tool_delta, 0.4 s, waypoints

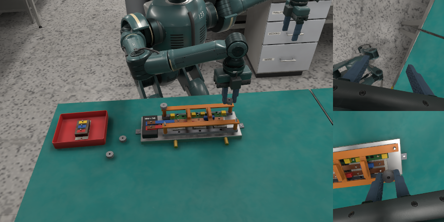R 189 643 765, 1 100 1, 99 -1 13, 23. L 484 573 1096, -3 100 -1, 11 -1 -99, 80. Base. Camera 780, -3 67 74, 100 4 0

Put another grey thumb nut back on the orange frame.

R456517519501499453490 L500500500 B500500500
